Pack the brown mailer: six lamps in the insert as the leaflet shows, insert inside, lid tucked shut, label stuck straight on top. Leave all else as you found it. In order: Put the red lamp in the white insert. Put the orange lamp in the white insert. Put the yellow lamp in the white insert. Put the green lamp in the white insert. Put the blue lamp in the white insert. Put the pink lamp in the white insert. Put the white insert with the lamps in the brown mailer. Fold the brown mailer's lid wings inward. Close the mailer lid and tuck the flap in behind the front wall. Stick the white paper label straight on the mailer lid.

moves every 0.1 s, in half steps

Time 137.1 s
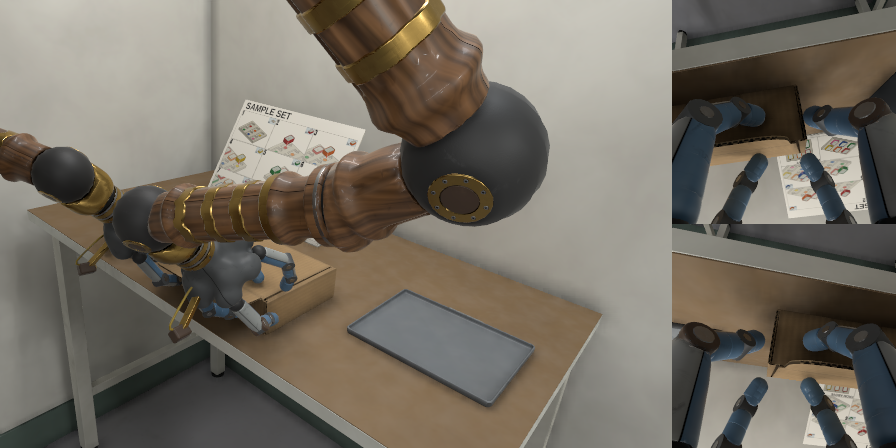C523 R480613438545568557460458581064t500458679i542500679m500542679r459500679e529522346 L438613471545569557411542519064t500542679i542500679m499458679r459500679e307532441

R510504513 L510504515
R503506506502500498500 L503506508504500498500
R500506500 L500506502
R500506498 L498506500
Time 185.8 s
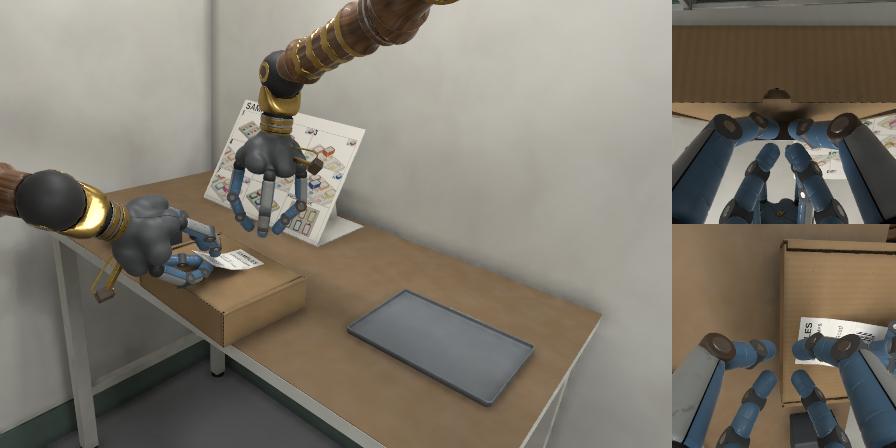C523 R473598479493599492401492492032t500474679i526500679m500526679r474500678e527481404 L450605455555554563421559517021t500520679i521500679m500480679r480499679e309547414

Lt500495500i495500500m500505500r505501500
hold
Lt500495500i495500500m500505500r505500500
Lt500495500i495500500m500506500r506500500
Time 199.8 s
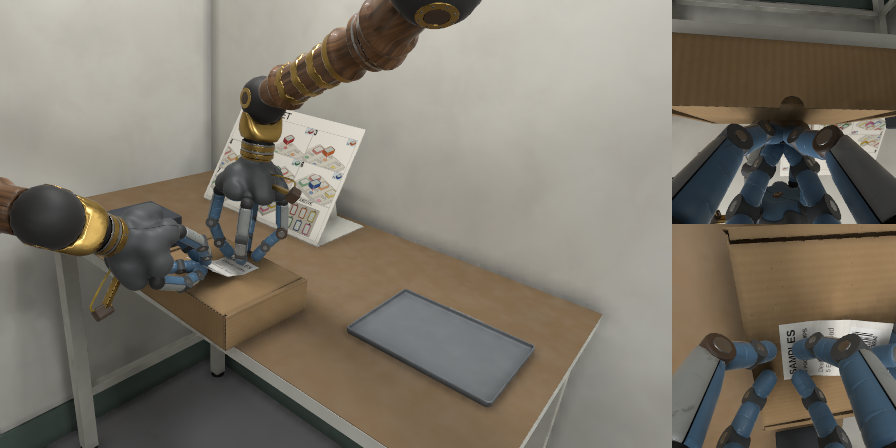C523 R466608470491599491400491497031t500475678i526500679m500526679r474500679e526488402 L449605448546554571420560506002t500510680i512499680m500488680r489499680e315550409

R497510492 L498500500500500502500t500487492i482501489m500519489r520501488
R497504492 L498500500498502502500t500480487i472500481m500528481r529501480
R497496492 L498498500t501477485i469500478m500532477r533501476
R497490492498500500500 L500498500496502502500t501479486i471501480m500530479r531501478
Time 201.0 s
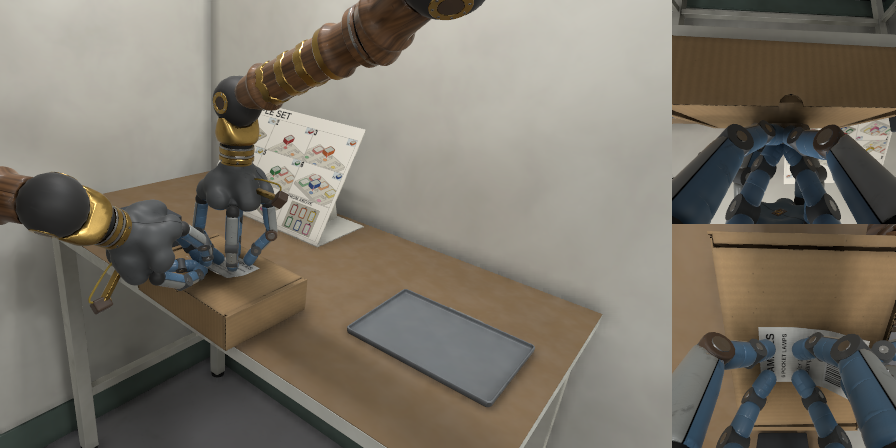C523 R462608463499600500401499489033t500473679i526500679m500526679r474500679e528486401 L450605448546559567418557506000t500509679i511500679m501489679r490499680e315550410

R498514498
R498518498 Lt501478486i470500478m499531477r533501476
R498520498i501501501 Lt501478486
R498522496 Lt501482489i475500484m499526483r527501482
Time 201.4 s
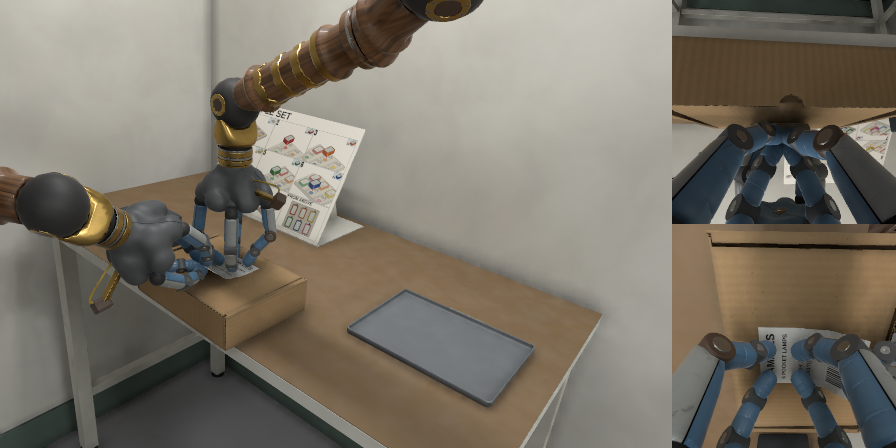C523 R462609463500600500401500489030t500475679i524500678m500524678r474501679e528486402 L450605448545559567418557506000t500509679i511500679m501490679r490499679e315550410

Ri502501502r500499500 Lt500494497i491500495m500509495r510501495
R498522496m499503502 Lt500501500i501500500m500499500r499500500
Ri503501502 Lt500501500i501500500m500499500r499500500
Rt500499501 Lt500502499i502500499m500498499r498500499
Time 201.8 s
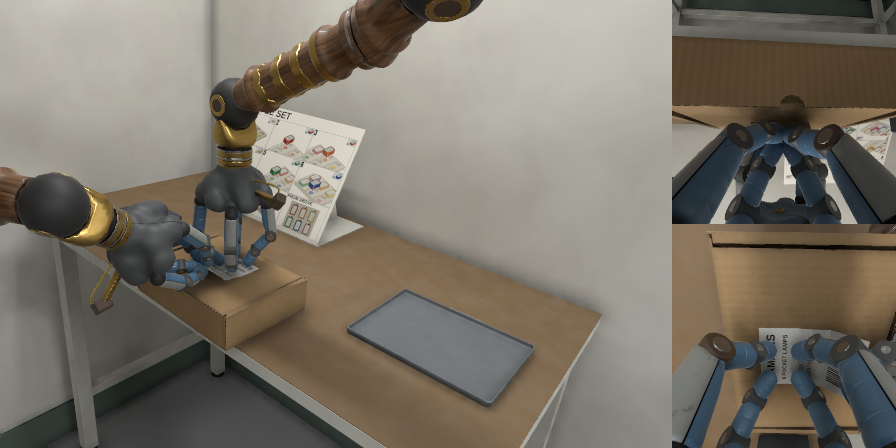C523 R462609463500600500401500489030t500475678i524500678m500525678r475501678e527486402 L450605448546559567418557506004t500511680i512501680m501487680r488499680e315550410

Ri504500502m499503502 Lt500502499i502499499m500498499r498500499
Rt500498501 Lt500506499i506499499m500495499r495500499
Rr499498501 Lt500512500i512499500m500491500r490500500
Ri505500503m499504503 Lt500513500i514498500m499493500r492501500
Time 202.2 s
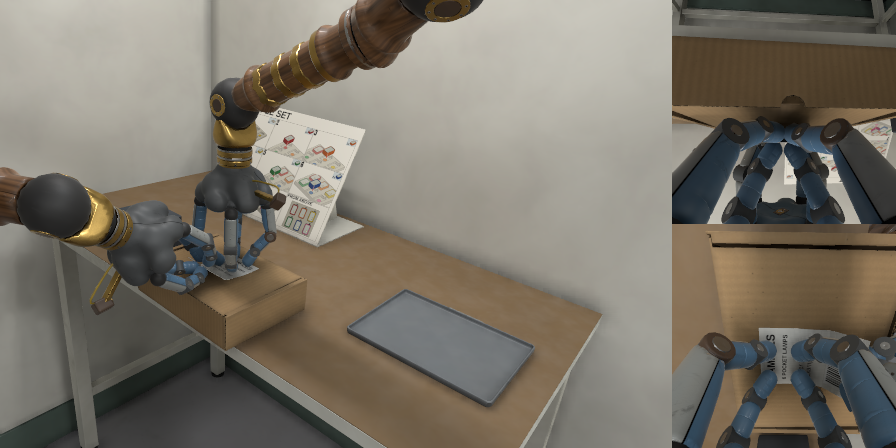C523 R462609463500600500401500489030t500475678i524500678m500524678r475500678e527486402 L450605448546559567418557506012t500514677i514503677m501483678r484499679e315550410

Lt500513501i514496502
Rt500498502m499505503 Lt500511502i515494503
Ri506500503 Lt500510503i515494505
Rt500497502i506499503m499505503r498499502 Lt500502501i502497501m500503499r504500498
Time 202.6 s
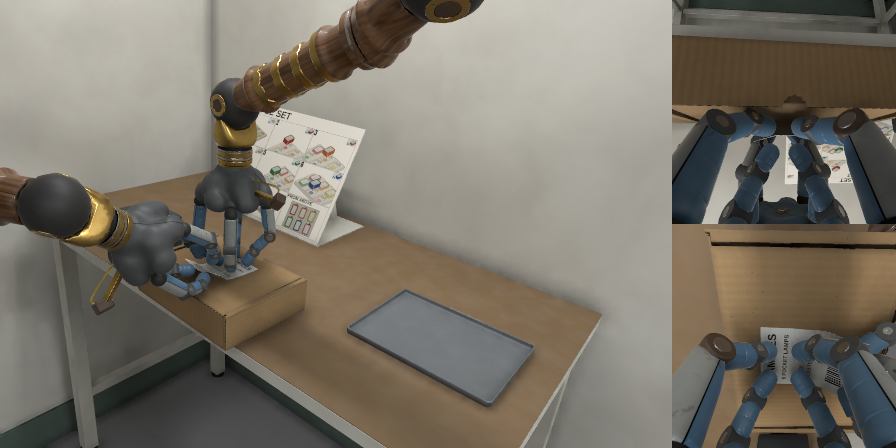C523 R462609463500600500401500489029t500476678i524501678m500525678r475500678e527486402 L450605448546558567418557506028t500526678i528500678m500479679r479500679e315550410

Rm499505503 Lt500490495i483500493m500515492r516500491
Rt500496503i507498503r497499502 Lt500479489i468500483m500528482r529500482
Rt500495503m499506503 Lt500474484i464500476m500533476r533500476
Lt500479487i470503480m498522484r522498484
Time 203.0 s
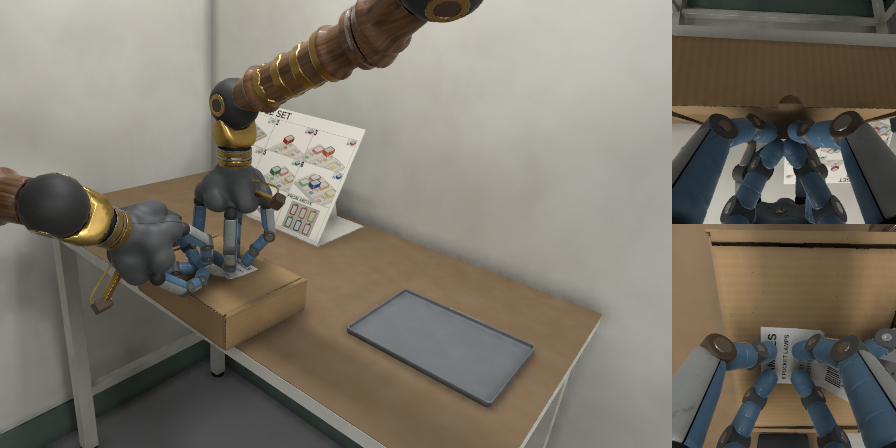C523 R462609464500600501401500489029t500476678i525501679m500525679r476500679e528486402 L450605448546558567418557506006t500519676i520496676m504494670r494503671e315550410

Ri507498503r496499502 Lt500484490i473505483m496515489r516497489
Rt500494503m499507503 Lt500487492i477505486m496512492r513497491
Lt500490494i480505489m496510494r511497493
Rt500493503r495499502 Lt500492495i483505490m496508495r509497494
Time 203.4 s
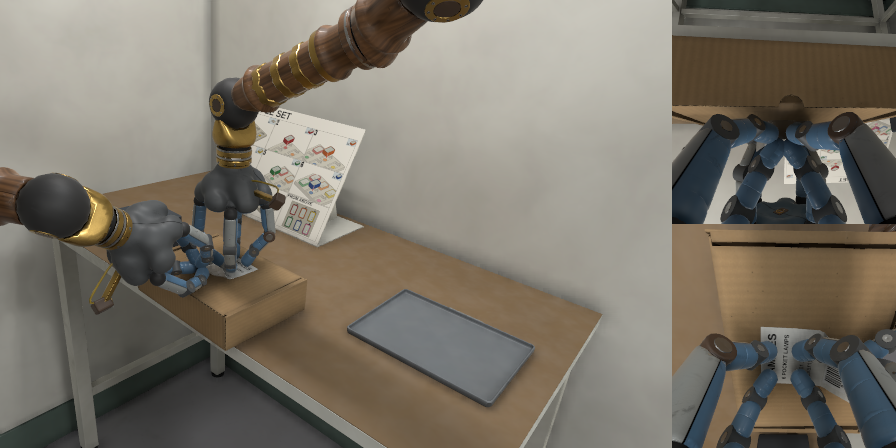C523 R462609463500600501401500489029t500476678i525501679m500525679r476500679e527486402 L450605448546558567418557506004t500517675i519497676m504494671r493503671e315550410

Ri508498503 Lt500495497i486505492m496505497r506497496
Rm499508503 Lt500496497i487504493m496503498r505497497
Rt500493503i508497503r494499502 Lt500497498i488504494m497502499r504497498
Rt500492503 Lt500498499i489504494m497501499r503497499
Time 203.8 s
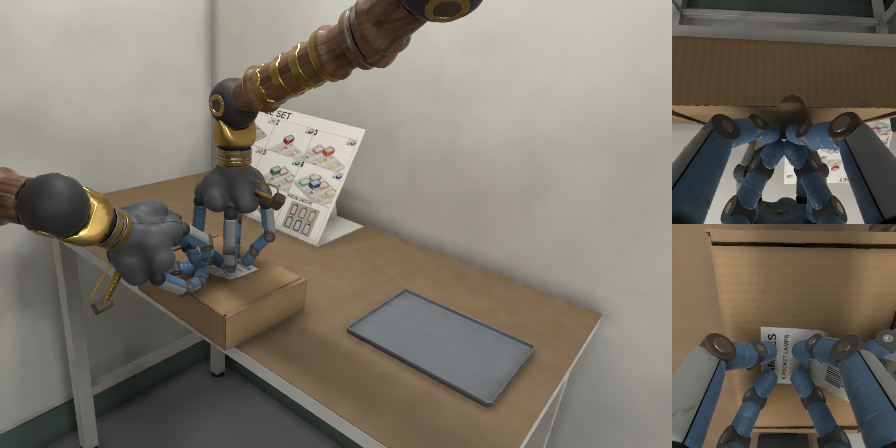C523 R462609463500600500401500489029t500476678i525501678m500525678r476500678e527486402 L450605448546559567418557506005t500517675i519498676m503493672r492503672e315550410

Li490503494m497501499r502497499
Ri508497504m499509504 Li490503495r503497499
Rt500492504i509497504r494500503 Li491503495m497502499r502497499
Rt500491504 Lt500499500i492503496m497501500r502497500
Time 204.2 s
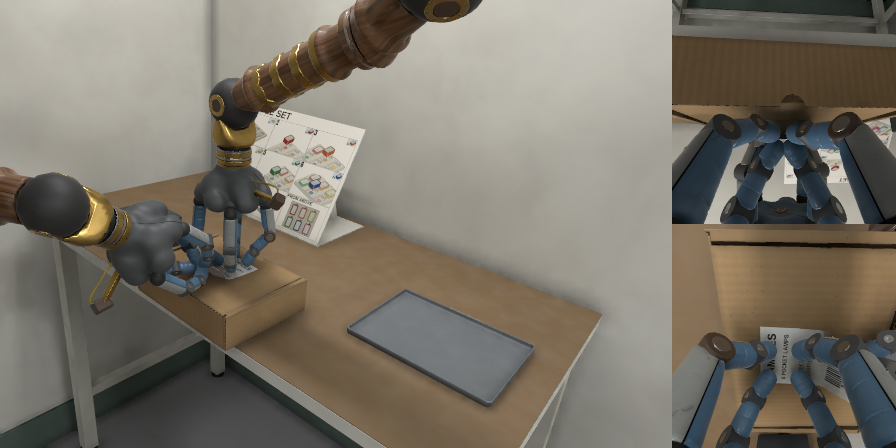C523 R462609463500600500401500489030t500475678i525500678m500524678r475499678e527486402 L450605448546559567418557506007t500517675i518499676m503491672r492502673e315550410

Rm499510504r493500503 Li494502497m498501500r501498500
L496496500t501500500i498500499m499501500r501500500
Lt500501500i501500500m500500499r500501499
Rm499510504r493501503 L498496502t500502500i502499500m500499499r499501499
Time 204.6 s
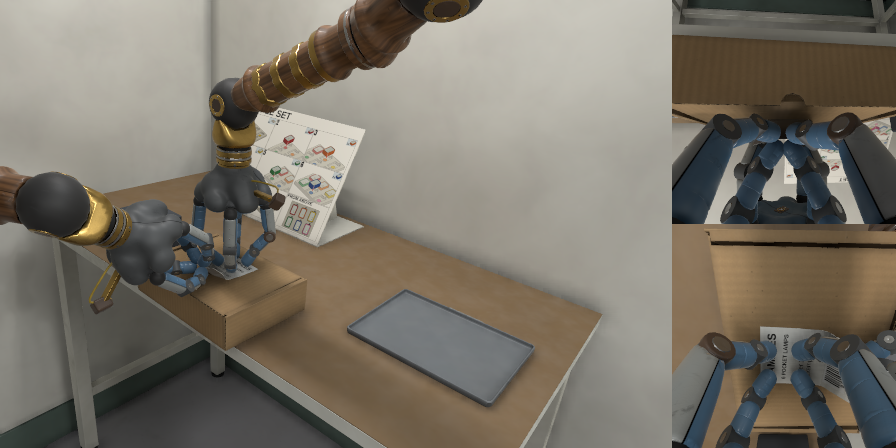C523 R462609463500600500401500489030t500475678i525500678m500525678r475499678e527486402 L450605448546559567418557506008t500517676i518500676m503490673r491502674e315550410

Rt500490505i510498504 Lt500503500i503499500m500498499r498500499
Rm499511504 L496498500
Rr492501504 Lt500501500
Ri509498504
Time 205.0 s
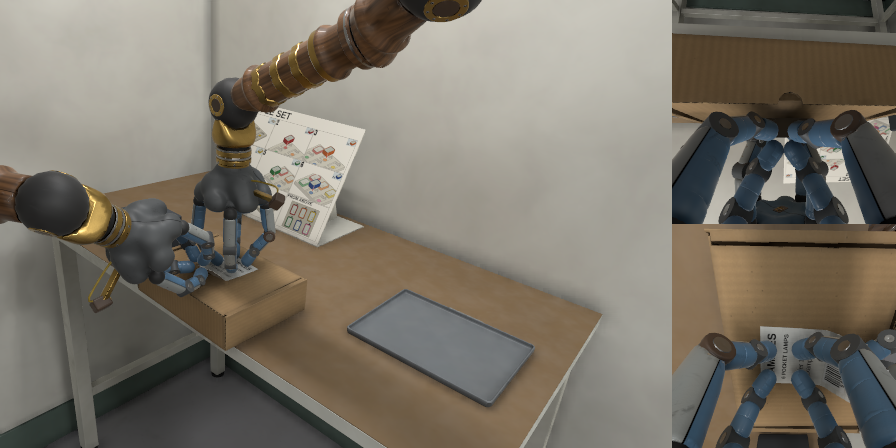C523 R462609463500600500401500489031t500475678i526499679m500526679r474499679e527486402 L449605448546559567418557506012t500520676i522499676m503488672r489503673e315550411

hold
Rt500489504 Lt500499500
Rr493502503
hold
Ri508499503m499508503
Ri508500503
Li500499499
Rr492503503 Lt500502500i501499499m500498500r498500500
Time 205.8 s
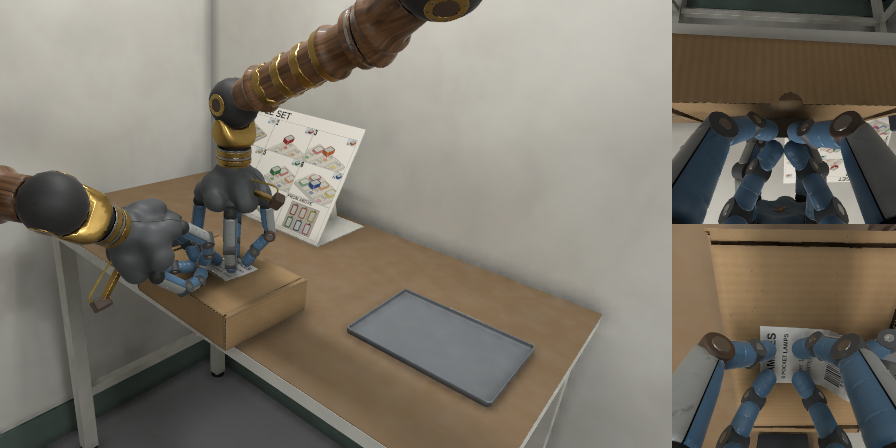C523 R462609464500600501401500489033t500474678i527499679m500527679r475499679e527486402 L450605448546559567418557506011t500519676i522499676m503488672r489503673e315550410

Rt500489505i507500503m500507503 Lt500507501i507500500m499489503r488499503
L500498498t500508502i510500502m498486505r485498505
Lt500507502i511500503m498487505r486498505
Rt500489505i507501503 Lt500504502i511499504m498491504r491499503
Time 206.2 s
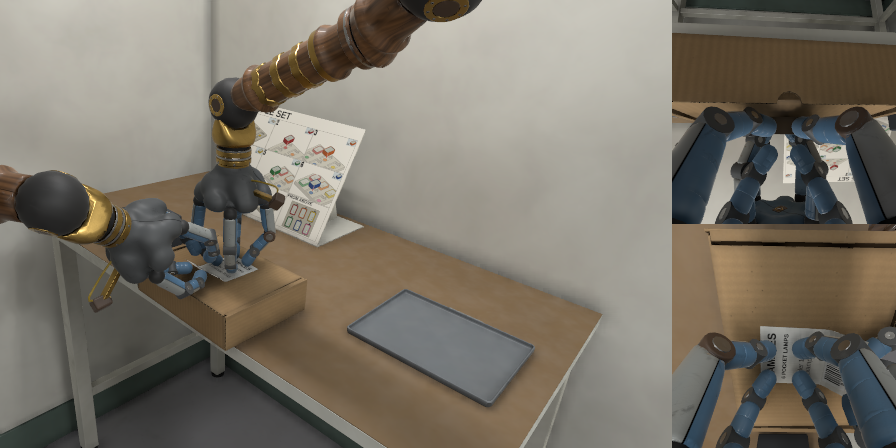C523 R462609464500600501401500489033t500475679i527499679m500527679r474500679e527486402 L449605448545558567418557506031t500527677i527502676m501476677r476501677e315550411

Rm500506503 Lt500503501i510498504r495499502
Ri506501503 L500500498t500502501i502499502
Rm500505503r493503503 Li496500500
Lm500499500r499500500
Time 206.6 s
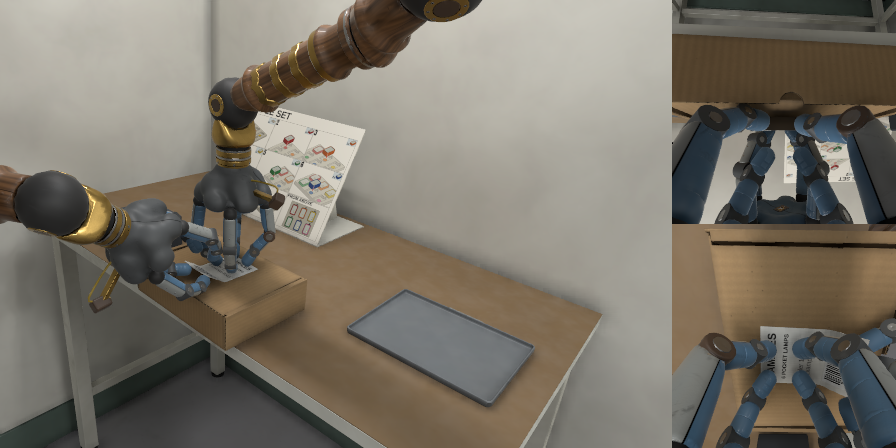C523 R462609463500600501401500489033t500475679i527499679m500527679r474500679e527486402 L450604448546559567418557506039t500530679i534500680m500471679r471500679e315550411

L498498498i496500499
Rt500490504
Ri505501502m500505502
Rm500504502
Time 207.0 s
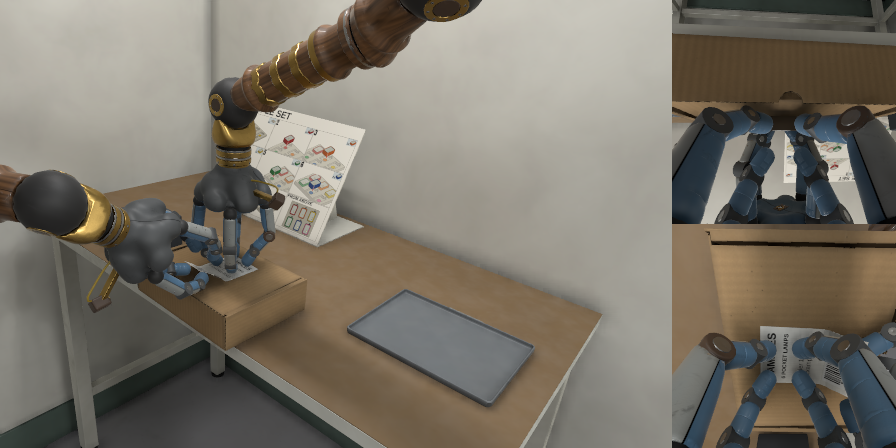C523 R462609464500600501401500489033t500475679i527499679m500527679r474500679e527486402 L449604448546559567418557506040t500530679i530500679m500471679r471500679e314550411

Ri505502502
Rr494502503 L498500498
Ri504502502
Rm500503502
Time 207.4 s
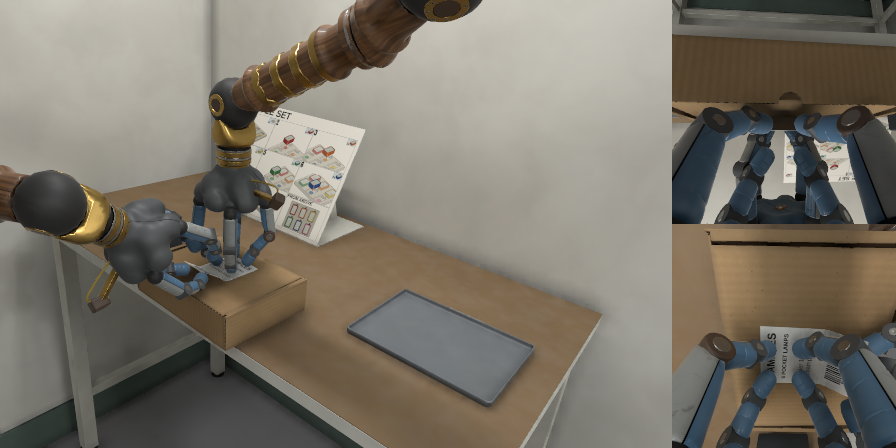C523 R462609464500600501401500489033t500475679i527499679m500527679r474500679e527486402 L449604447546559567418557506040t500530679i530500679m500471679r471500679e314550411

hold
hold
Ri504503502r495502503 L493498491500502500500
Ri503503502m501503501 L484500482498506500500
L474502473498510500500
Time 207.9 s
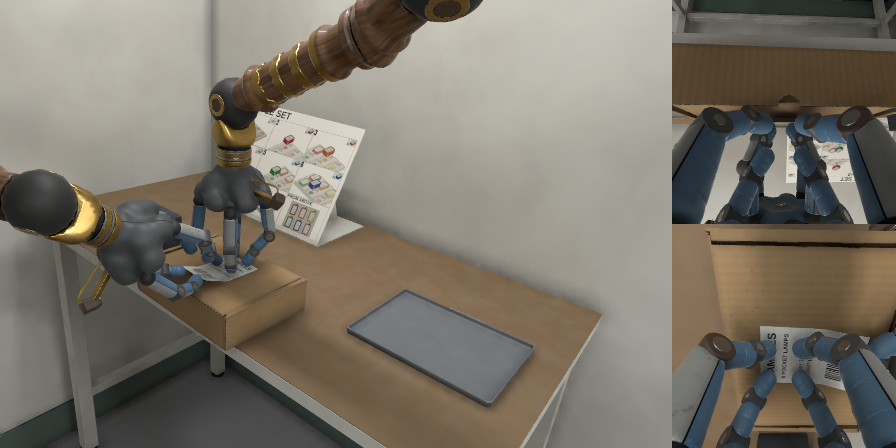C523 R462609464500600501401500489033t500475679i527499679m500527680r474500679e527486402 L447604445548559565418557508040t500530679i530500679m500471679r471500679e312549413

R501520496m501502501 L468508466498512502500
Rt500491504 L467522462498508502500
Rt500491503 L470534465496504502500e490482531
R501518496i502503501 L476542473e501486528
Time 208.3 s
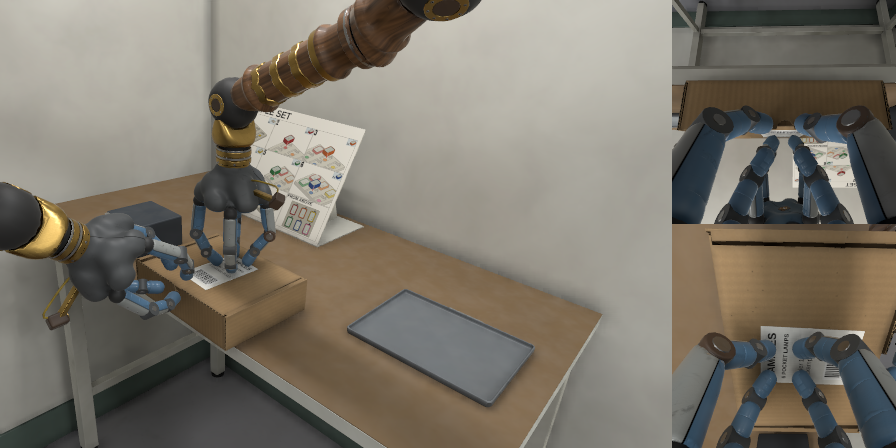C523 R462609464500600501401500489034t500474679i527500680m500527680r474500679e527486402 L440610437550561562418556512040t500530679i530500679m500471679r470500679e307545419

Rt500492503m500501500 L486546482
L495544493
R501516496t500494503r495501502 L502540500
R500516496i501503501m500499500 L507532511m501499501
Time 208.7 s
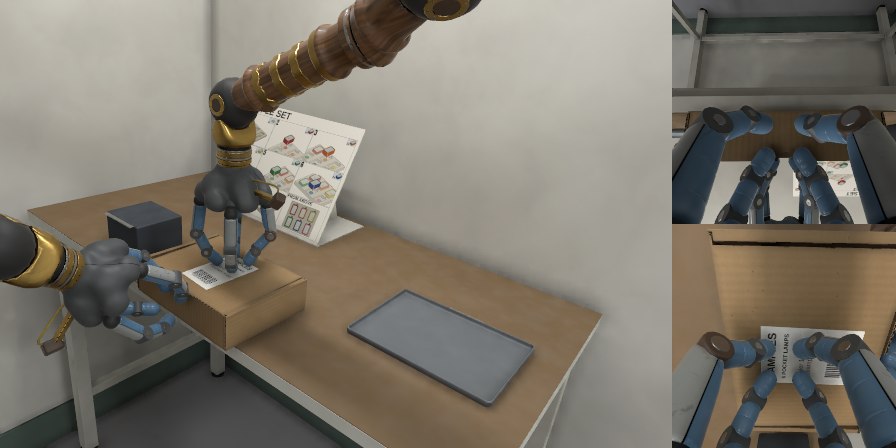C523 R462609464500600501401500489035t500473679i527500679m500528679r474500679e527486402 L439618435550561562418556512038t500530679i530500679m500472678r471500678e308545419

R502516498 L514514518
R502516498t500495502i501503500m500498499 L517504524m499496502r497498502
R502516498 L522502530m498493503r495497503
R501516496t500497502 L524502531m497491504r492496504
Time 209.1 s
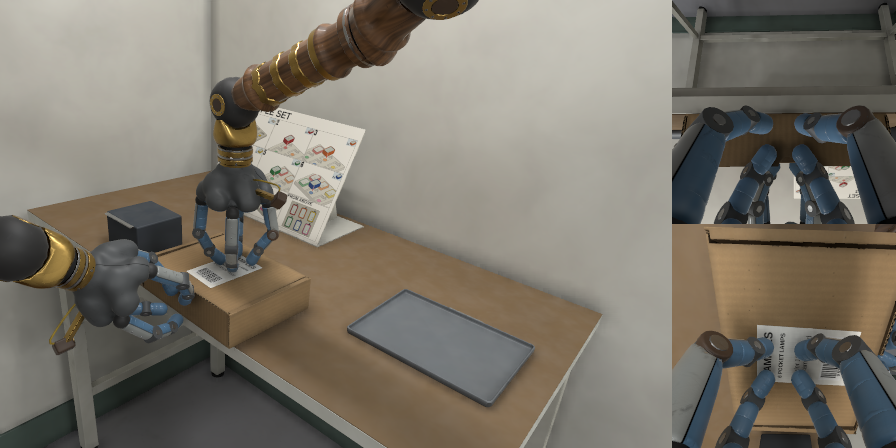C523 R463609465501600501401501489036t500471680i527503679m500526679r472499680e527486402 L441620438550561562418556512033t500530679i530500679m503477675r476503676e310546419

R500516496i500498500r498502501 L524504533m496489506r491495505
R499516494t500501500i497497499m500499500r501502500 L524502533m495487506r489494505
R499516494t500507497i492498496m500494497r509501496 L524502533m495486507r488494506
R499516494t500510496i488499495m500490496r514500494 L524502533m495485506r488494505
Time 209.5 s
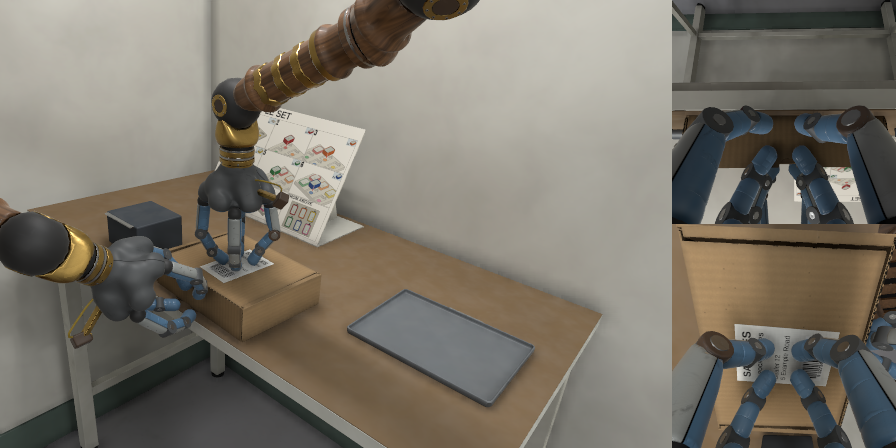C523 R464609465501600501401501489029t500474678i523500677m500522677r476500678e527486402 L446620443550561561418556512036t500530679i530500679m500474678r473500678e313546419

R500514496m500491496 L524500531m496485506r488494505
R500510498t500504498i494500497m500494497 L521498526m497486505e515506490
Rt500493504i509500504m500508504r492500504 L521496524r490498503
R498504496t500491505 L519494524m499488504
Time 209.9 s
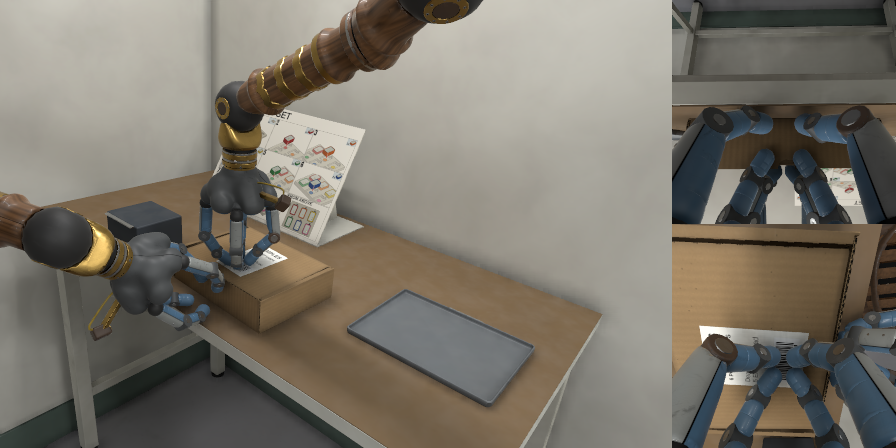C523 R464610465500600501401501489021t500480676i520500676m500520677r481500676e527487402 L451620449550561561418556512044t500530679i530500679m498467681r466497681e316548417

R500504498t500489506m500509504r491500504 L517496522m499491503
R500508498t500492504r494500502 L514498518m499494501r498501500
Rr495500501 L512498515m499494501r499501500
R500510496t500494503 Lm498494502r500500501
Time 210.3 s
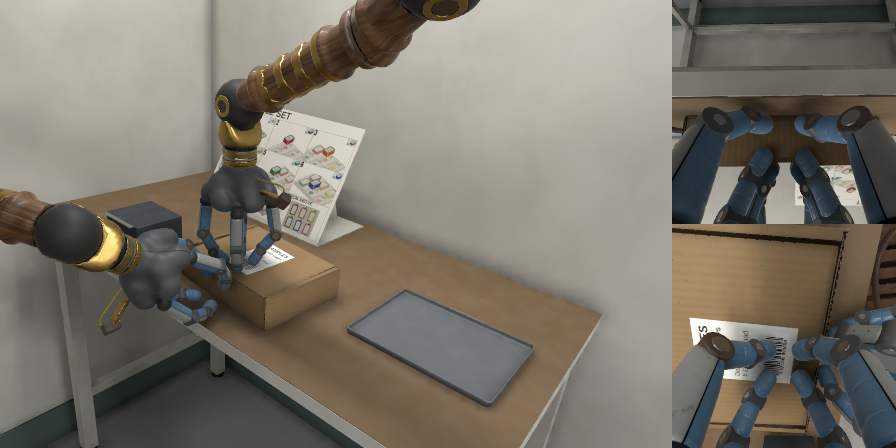C523 R464609466501600501401501489032t500474679i526500679m500526679r474500679e527486402 L453620451550561561418556512042t500530679i530500679m501468679r466500680e318548417

Rr497501501 L505502509m497494502r500499501
Rt500495503 Lr500499501
Lr500499500
Rt500491503i503500500m500503500r495501501 Lm497494503r500498500
R500506496498502502500t500484503i509500500m500509500r489500501 Lr501498500
R502500498498506502500t500476502i514500500m500514500r481500501 Lm497494503
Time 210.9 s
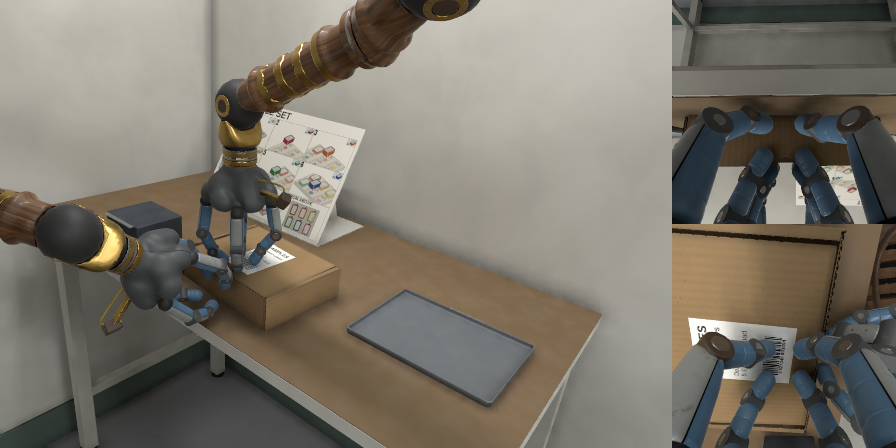C523 R464609466501600501401501489034t500473679i527500679m500527679r472500679e527486402 L453620451551561561418556512042t500530679i530500679m501469679r468500680e318548417

R506492499498512502500t500472501i515500500m500515500r478500500 Lm497495502r502500499
R506484501498514502500t500478499r488500499 Lm497498501r502501499
R509482505500510502500t500496499r498500499 Lm498500500
R511488511500506502500t500508499r504500500 Lm499501500
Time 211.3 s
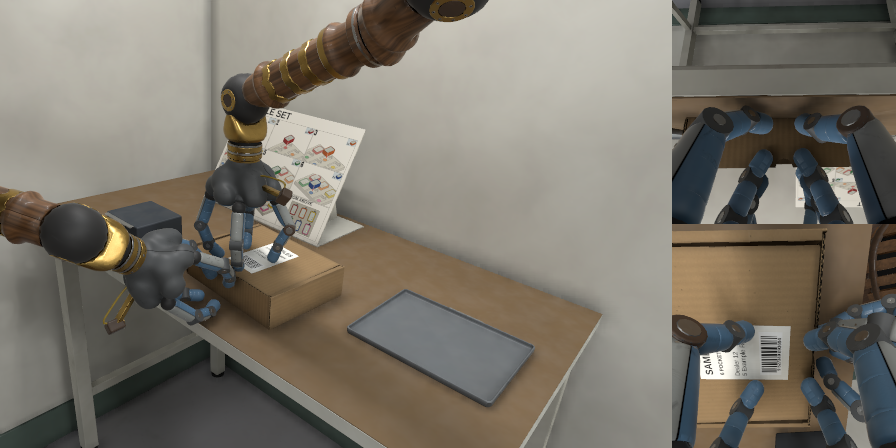C523 R466607467500600500400500497079t500444679i543500679m500543679r452500679e529485400 L454620452550561561418556512045t500530679i530500679m498466681r470499679e318548417

R514494514t500511500 Lm499501500
R514498516t500508500 Lm501503499
R516498518t500504500e495492511 Lm502504498
R518500518
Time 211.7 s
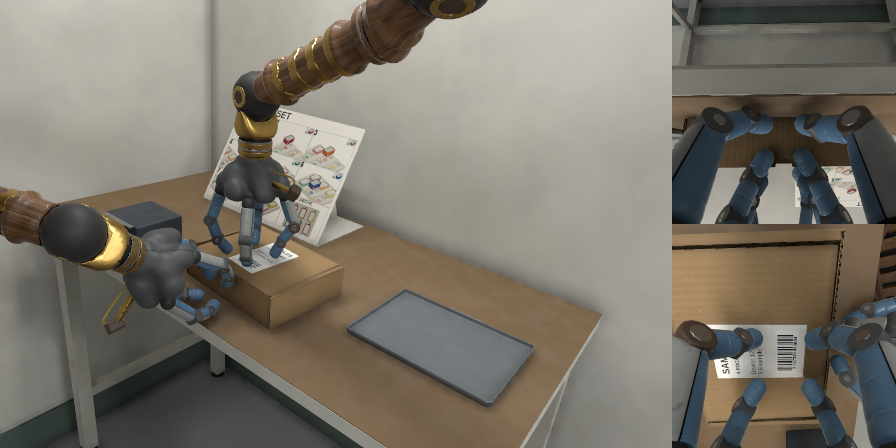C523 R470606471499600500400499499068t500456679i543500679m500543679r456500679e529484401 L454620452550561561418556512042t500530679i530500679m499468680r470500679e318548417

R518498518498500500500
R518498518
R518500518
R516500516
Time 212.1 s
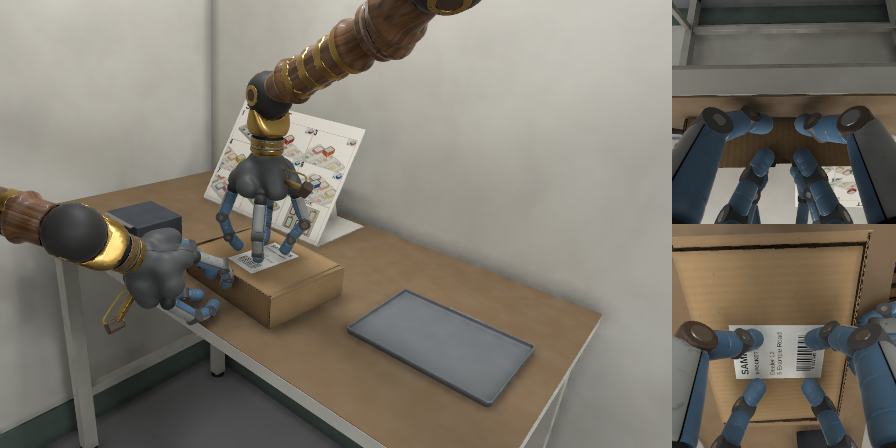C523 R474606475499600499400499498068t500456679i543500679m500543679r456500679e528484402 L454620452550561561418556512041t500530679i530500679m500470679r470500679e318548417

R512504513
R509510509
R505516505
R502516502
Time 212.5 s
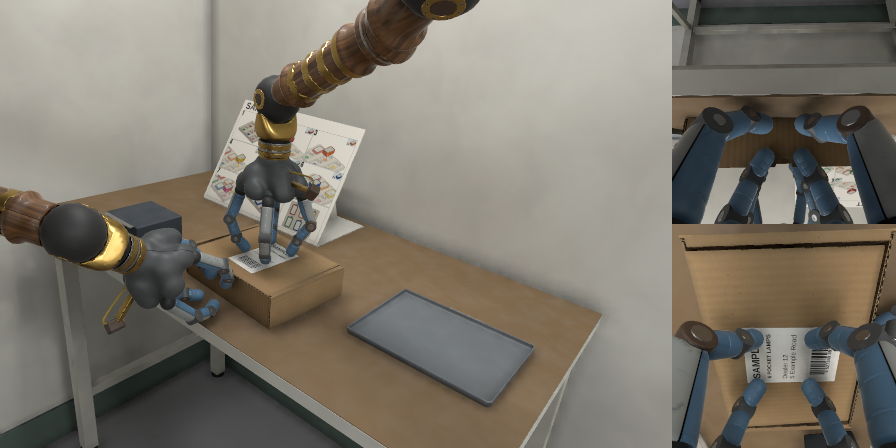C523 R476608477499600499400499499068t500456679i543500679m500543679r456500679e527486402 L454620452550561561418556512041t500530679i530500679m500470679r470500679e318548417

R500514500
R498516498
R493516495t500498501
R489516489500500502500r499498501
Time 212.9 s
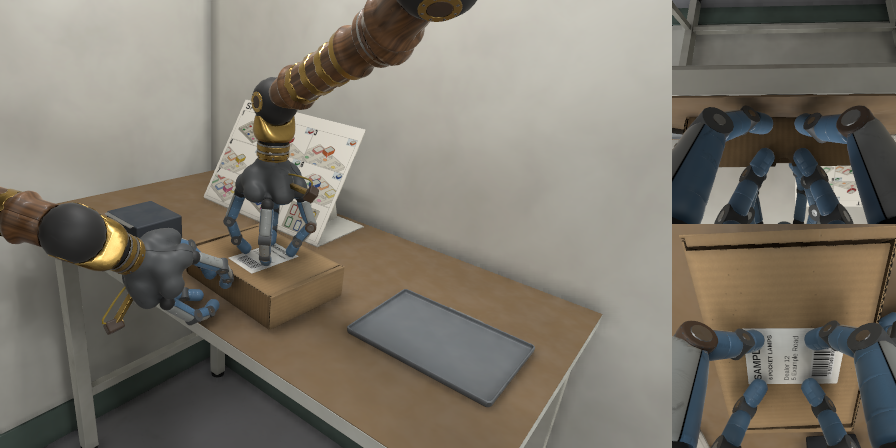C523 R477609478500600500400500499066t500458678i543500679m500543679r457501678e526486403 L454620452550561561418556512041t500530679i530500679m500470679r470500679e319548417

R484516482500500500500t500498501
R477516475500500500500e498506498
R474516471502500500500e498508498
R474516471502500500500i502501501m501502501r500502501e498510496
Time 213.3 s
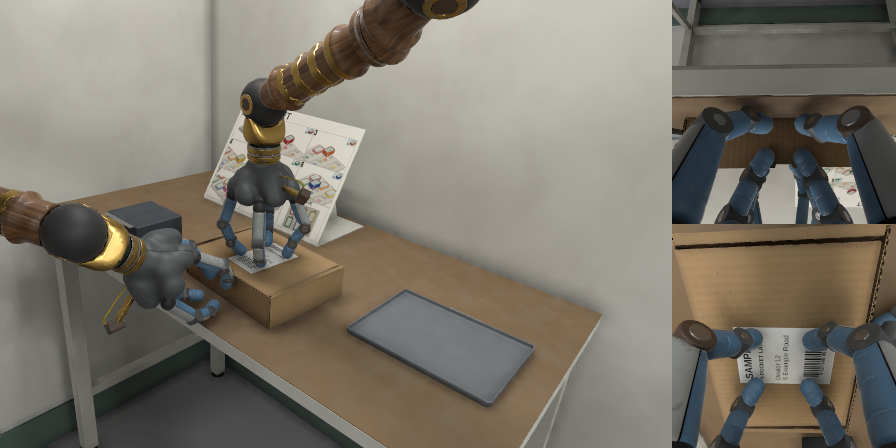C523 R474609475503600503400503499066t500455679i541499678m499541678r456498679e527485402 L454620452550561561418556512041t500530679i530500679m500470679r470500679e319548417

R474516471500500500500i504501502m501504502
R474516473500500500500i506502502m502505502r500502501
R477514477502500500500t500501500i507502502m503507502r500502500
R484516482i509503503m503508503
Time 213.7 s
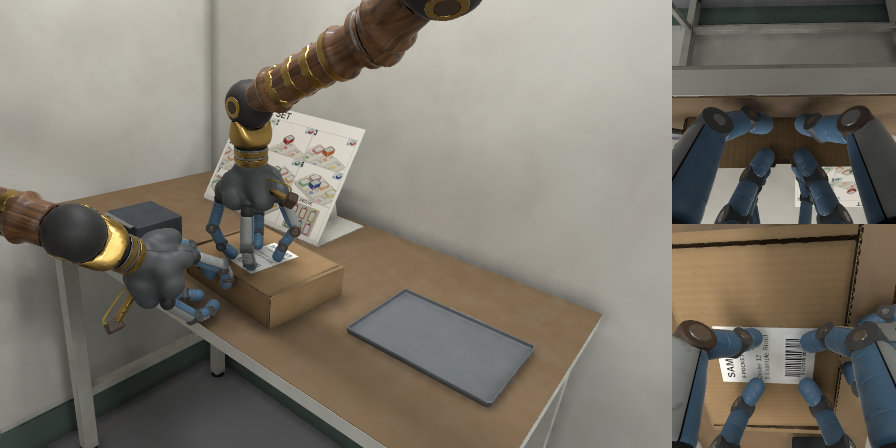C523 R470609471504600505400504499065t500455679i539498677m499539677r456498679e528486402 L454620452550561561418556512041t500530679i530500679m500470679r470500679e319548417

R488514485500500500500m503509503
R493514489t500502500i511503504m503510504r501502500
Ri512503505m503511504r501501500
Ri513504505m504512504
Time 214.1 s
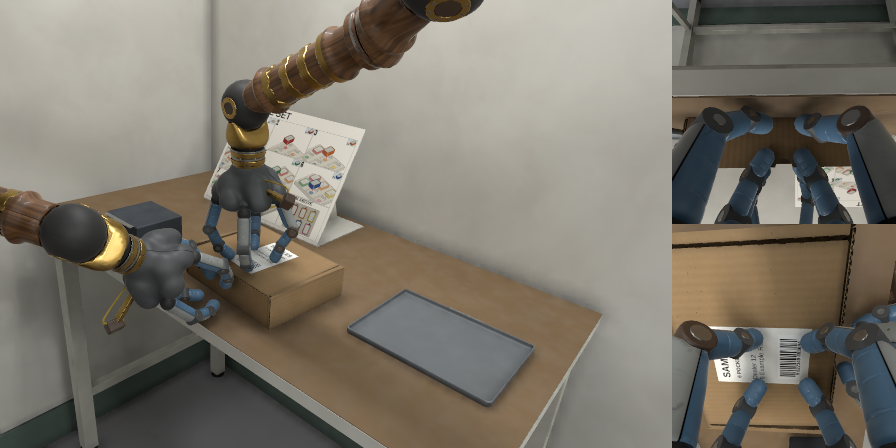C523 R469609470504600505400504499064t500456679i539499677m499539677r456501679e528486401 L454620452550561561418556512041t500530679i530500679m500470679r470500679e319548417

Ri514503505r500499500 L498498498
R495508493i515504505m504513505 L495496495
R495500493i516504505 L489492491
R495486495i515503504m503512503 L480482486
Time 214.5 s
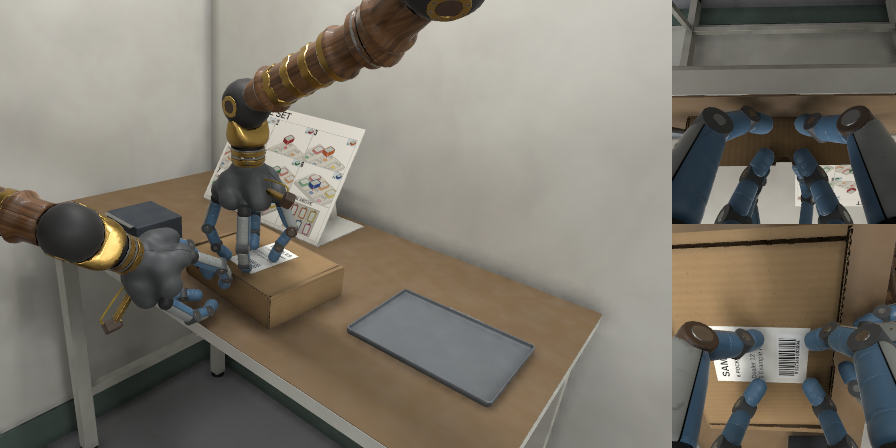C523 R469609470504600505400504499069t500457679i545501680m502546680r456500679e528486401 L453619451550561561418556512041t500530679i530500679m500470679r470500679e317548417

R497470494t500498500i513501503m501510502r498500500 L472470483t500503500i503500500m500498500r498500500
R507456495t500492500i506499499m499505499r493500500 L463452493t500508500i508500500m500492500r492500500
R517450494498500500500t500491500i499498498m497500498r492500500e520464496 L454438504t500513500i513500500m500486500r487500500
R531444492i496498497m497498497e527458489 L449428510t500512500i512500500r487500500
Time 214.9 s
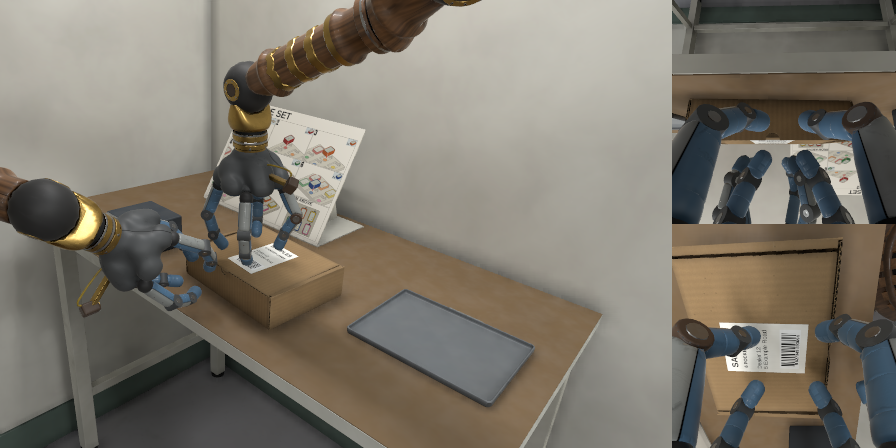C523 R471601469504600505400504499085t500450679i556502681m502554681r451500679e532480400 L445610450550561561418556512055t500538679i537500679m500463679r463500679e309544423

R543442491496500502500i496498498e534456478 L446424517t500507500
R551442488497500504500 L448424517
R555440487495500505500 L452428516
R555442487 L463446511
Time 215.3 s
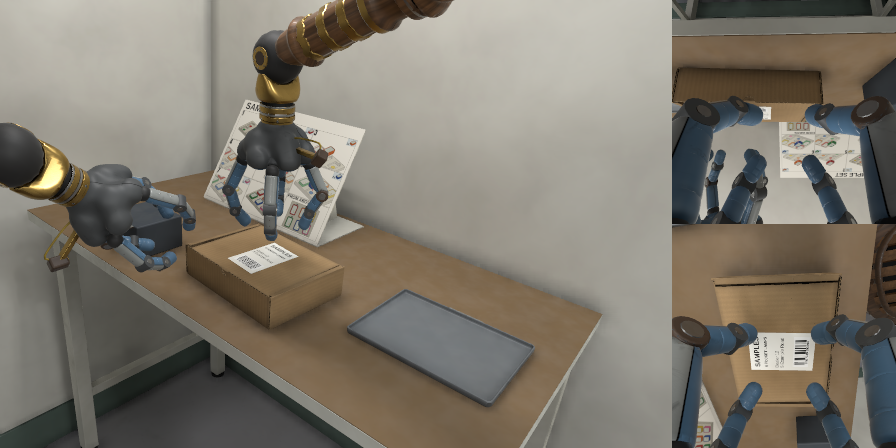C523 R480589467502600503400502499085t500448679i553500679m500553679r448500679e540471393 L435595453550561561418556512069t500545679i544500679m500456679r455500679e297535430

R549448488496500502500 L477466507
R535462492496500502500 L488482503
R522476495 L496494500
R512486497498500500500
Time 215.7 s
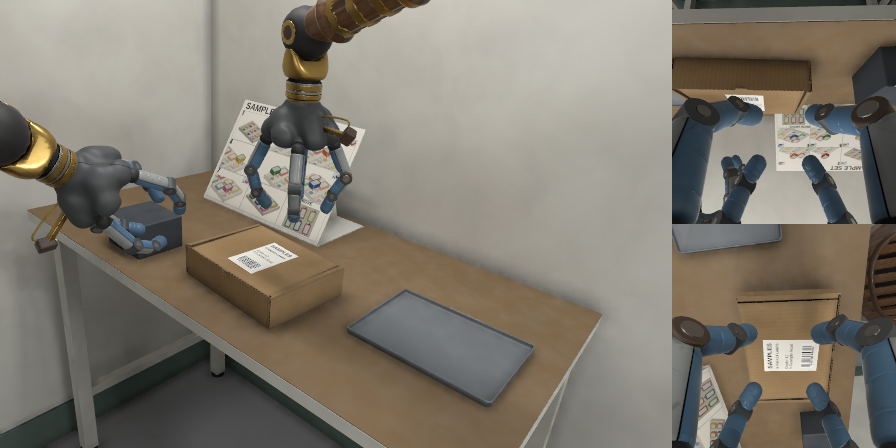C523 R490579465500600501400500499085t500448679i552500679m500553679r448500679e545465387 L430589454550561561418556512069t500545679i544500679m500456679r455500679e294533432

hold
hold
R496500499
hold
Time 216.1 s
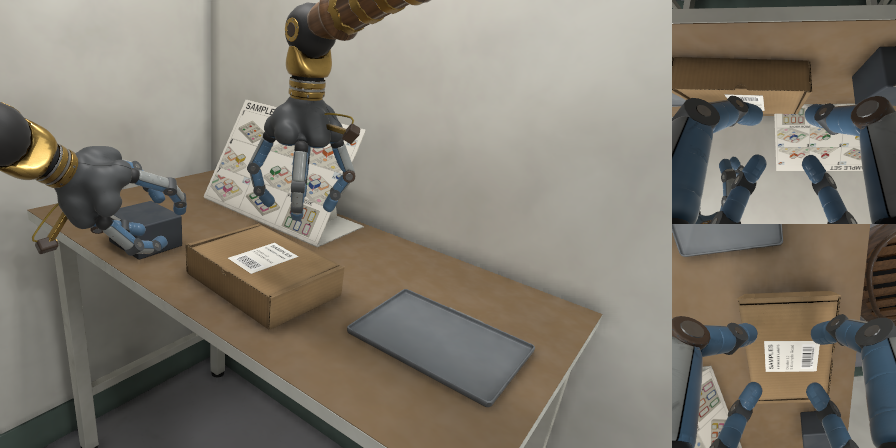C523 R490578465500600500400500499085t500448679i552500679m500553679r448500679e545464387 L431589454550561561418556512069t500545679i544500679m500456679r455500679e294533432

hold
hold
hold
hold
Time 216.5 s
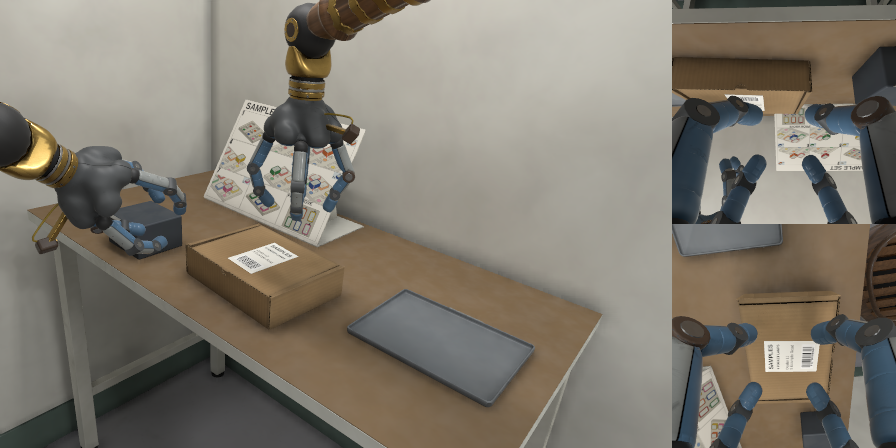C523 R490579465500600500400500499085t500448679i552500679m500553679r448500679e545464387 L431589454550561561418556512069t500545679i544500679m500456679r455500679e294533432

hold
hold
hold
hold
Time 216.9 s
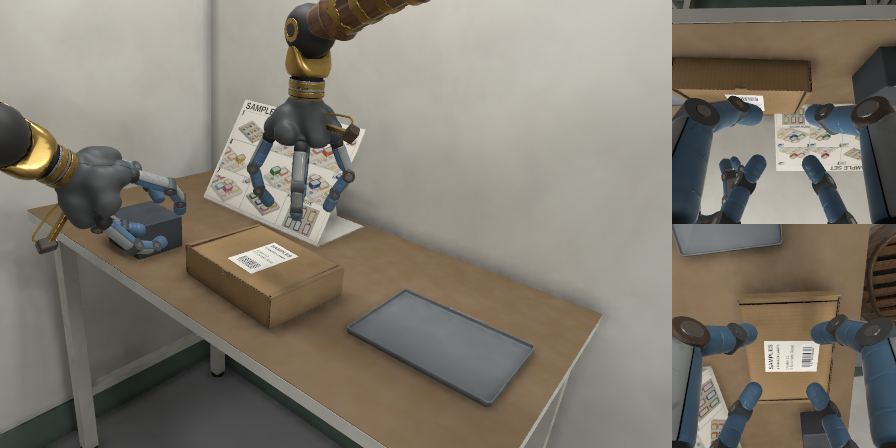C523 R490579465500600500400500499085t500448679i552500679m500553679r448500679e545464387 L431589454550561561418556512069t500545679i544500679m500456679r455500679e294533432

done
